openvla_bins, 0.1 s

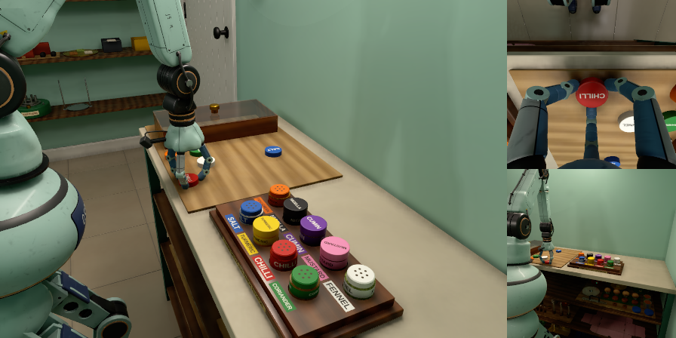R -164 22 953, 0 88 48, 11 -48 87, 44, tips 0 -29 146, 26 15 147, -26 15 146. Base. Camera 494, 0 -88 -47

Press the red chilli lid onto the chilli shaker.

128 128 128 128 128 128 50 128 128 128 128 128 128 128 128 128 128 128 128
